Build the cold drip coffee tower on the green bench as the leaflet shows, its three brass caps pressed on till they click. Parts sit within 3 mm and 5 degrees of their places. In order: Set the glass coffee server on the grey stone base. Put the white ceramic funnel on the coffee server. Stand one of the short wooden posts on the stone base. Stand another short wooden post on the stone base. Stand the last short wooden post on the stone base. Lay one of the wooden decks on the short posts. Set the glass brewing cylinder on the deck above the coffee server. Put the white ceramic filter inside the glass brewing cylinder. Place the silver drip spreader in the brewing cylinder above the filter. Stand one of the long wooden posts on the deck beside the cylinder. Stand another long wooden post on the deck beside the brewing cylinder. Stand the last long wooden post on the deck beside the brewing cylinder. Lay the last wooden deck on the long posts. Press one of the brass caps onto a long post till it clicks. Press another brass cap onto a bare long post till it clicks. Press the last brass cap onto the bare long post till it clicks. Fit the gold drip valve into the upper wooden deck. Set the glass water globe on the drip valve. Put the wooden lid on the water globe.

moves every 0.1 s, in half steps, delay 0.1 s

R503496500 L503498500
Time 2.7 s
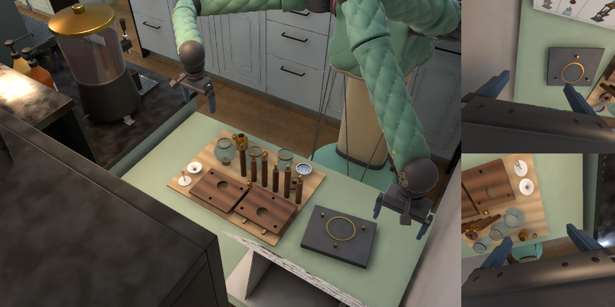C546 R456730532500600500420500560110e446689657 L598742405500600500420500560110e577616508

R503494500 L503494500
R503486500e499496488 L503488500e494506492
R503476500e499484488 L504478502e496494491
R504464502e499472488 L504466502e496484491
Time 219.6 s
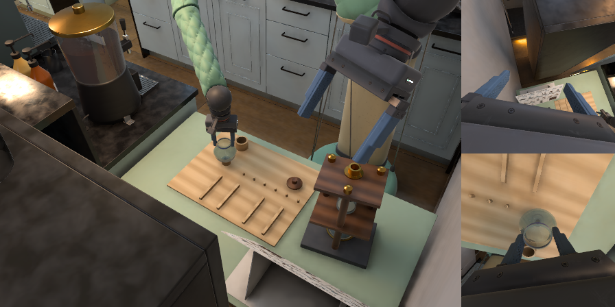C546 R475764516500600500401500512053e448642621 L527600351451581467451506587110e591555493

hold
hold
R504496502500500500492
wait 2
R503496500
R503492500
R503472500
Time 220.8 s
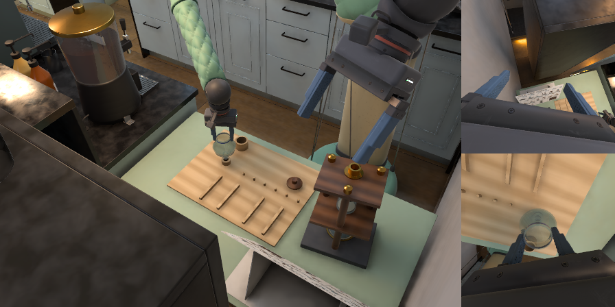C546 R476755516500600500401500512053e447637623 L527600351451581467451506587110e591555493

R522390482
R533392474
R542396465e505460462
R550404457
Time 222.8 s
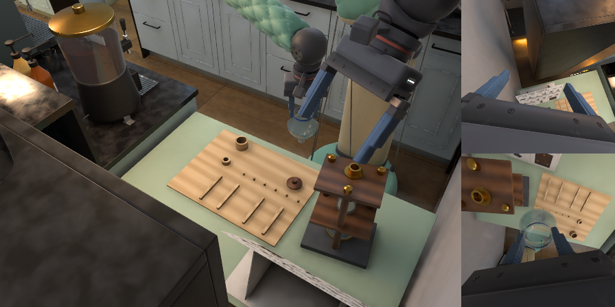C546 R540685459500600500401500512053e473605564 L527600351451581467451506587110e591555494

R580460433
R578460434e576498421
R575466439e577500425
R566476445e571508434
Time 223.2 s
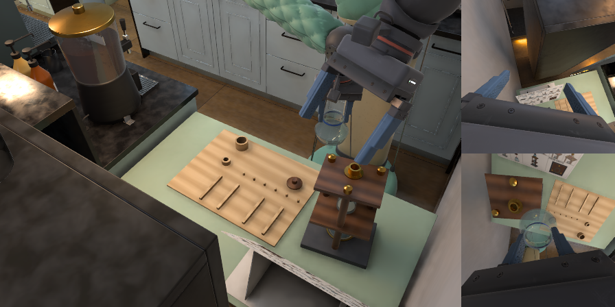C546 R556677444500600501401500512053e487602549 L528601351451581467451506587110e591555494

R553492454
R542510465
R526522479
R513516493
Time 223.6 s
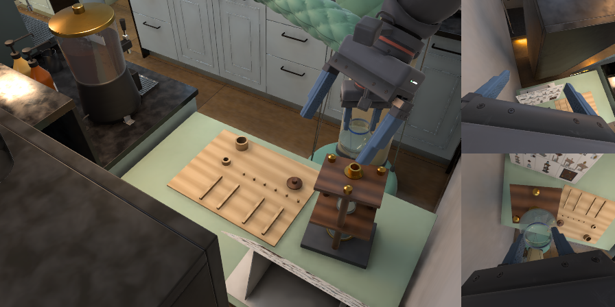C546 R570677433500600501401500512053e501603537 L528600351451581467451506587110e591555494

R503504500
hold
hold
hold
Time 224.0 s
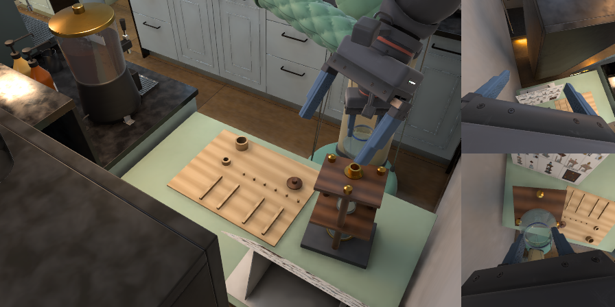C546 R570679432500600500401500512053e501604537 L527600351451581467451506587110e591555494

hold
R499496506
hold
R497496507
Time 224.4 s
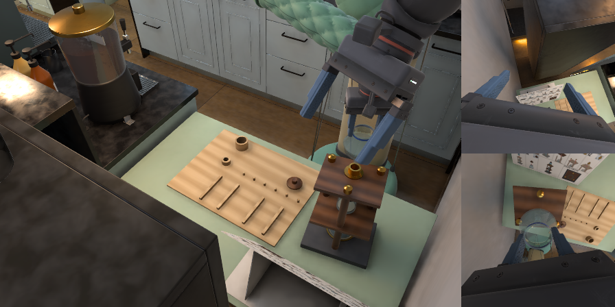C546 R571679432500600500401500512053e501604537 L528600350451581467451506587110e591555494

hold
hold
hold
R501512502
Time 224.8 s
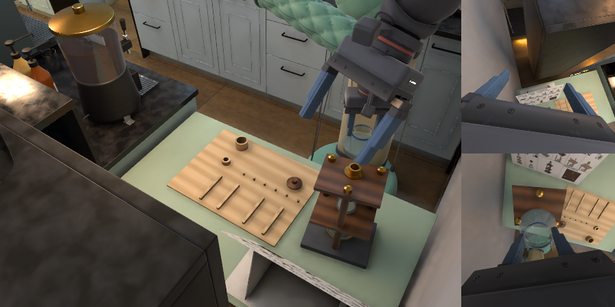C546 R570679433500600500401500512053e501604537 L528600351451581467451506587110e591555494

R500526500
R500528500
R500516503
R501516504
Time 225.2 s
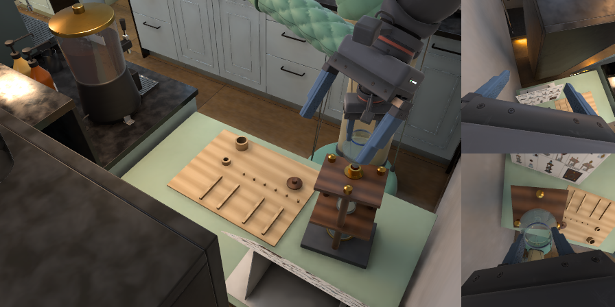C546 R570684432500600500401500512053e501607536 L528601350451581467451506587110e591555494

R499520506
R499520506
R501516504
R500508503
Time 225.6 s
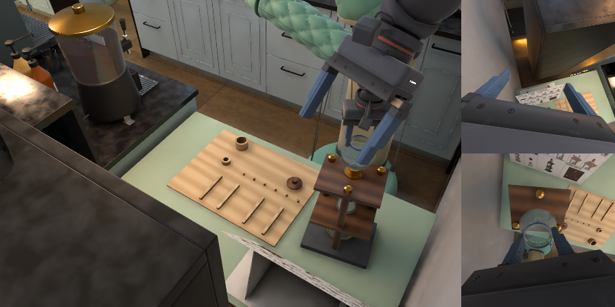C546 R570688432500600500401500512053e501610536 L528600351451581467451506587110e591555494

hold
R500498503
hold
R500500503500500500517
hold
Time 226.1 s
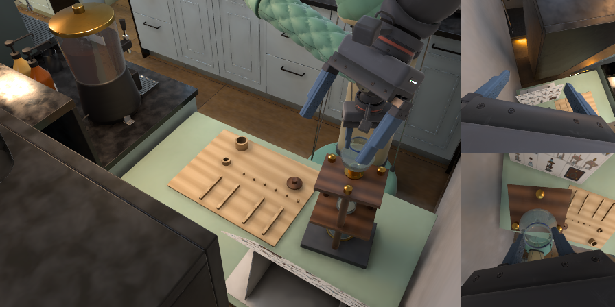C546 R570689432500600500401500512053e501610536 L528600351451581467451506587110e591555494

hold
hold
R501490504
R501468504
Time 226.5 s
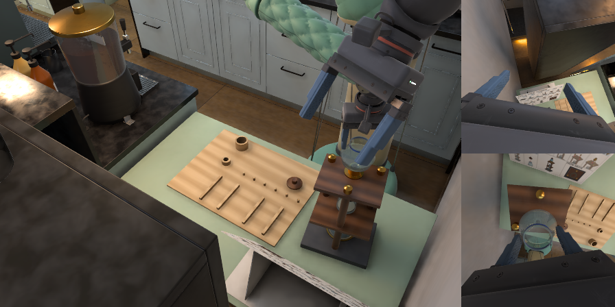C546 R570690432500600501401500512070e501610536 L528601350451581467451506587110e591555494

R497446510498500501494
R481442536
R465454564500500500494e453480541
R450484585e438490554
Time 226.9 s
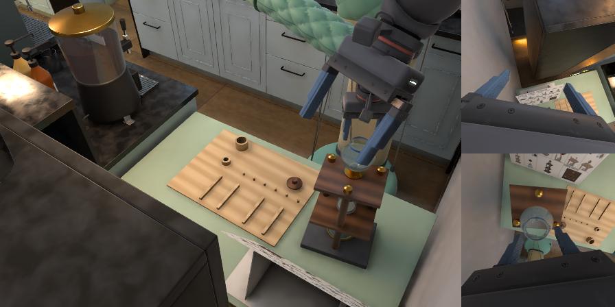C546 R568680436500600500401500512059e495604542 L528600351451581467451505587110e591555494

R445516591502500499494
R446540590
R452550584500500500494
R455562579
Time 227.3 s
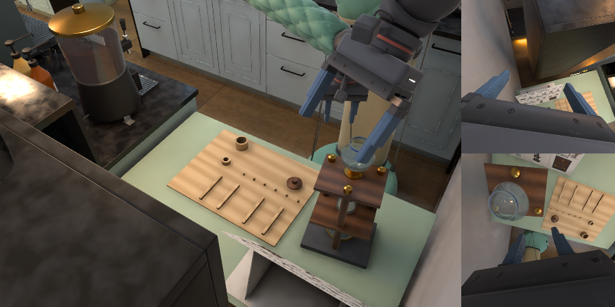C546 R557684454500600500401500512047e481605555 L527600351451581467451506587110e591555494

R459570573500500500494
R464576567
R469580559502500499495e472550530
R473582551e481548521
